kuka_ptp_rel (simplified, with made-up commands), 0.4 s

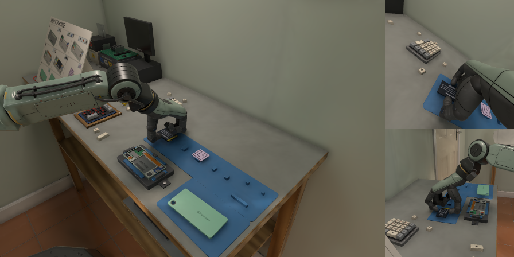R joints 38 -1 97 20 -63 -27, 503 -228 7, 3 6 -100, 97 -24 1, 23, tips 22 27 128, 22 86 130, 8 52 90, -13 48 79. Torso joints 731. Camera 40 -660 461, 67 48 -56, 58 -82 -2

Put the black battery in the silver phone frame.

PTP_REL {A1 0.00, A2 0.04, A3 -0.07, A4 0.00, A5 0.01, A6 0.00}
GRIP(18.7)
SET_thumb({thumb_x 0.0, thumb_y 0.2, thumb_z 0.1})
SET_index({index_x -0.9, index_y -2.8, index_z 0.3})
